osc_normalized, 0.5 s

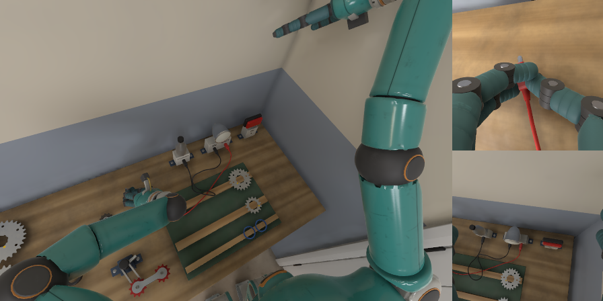R 647 -156 528, 60 29 -75, 36 -93 -8, 126, tips 0 -75 146, 12 74 147, -12 74 147. L 564 318 32, 58 48 -66, 27 -88 -40, 0, tips 0 7 142, 12 1 141, -12 -14 146. Camera 258 215 771, 43 -31 -85, -35 -92 16

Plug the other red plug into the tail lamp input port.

[0.000, -0.001, 0.000, 0.000, 0.000, 0.000, -1.00, 0.000, 0.000, 0.000, 0.000, 0.000, 0.000, 0.000, 0.000, 0.000, -0.003, 0.000, 0.109, 0.000, 0.000, 0.000, 1.00, 0.000, 0.034, 0.021, 0.000, -0.020, 0.014, 0.000, -0.033, 0.020]
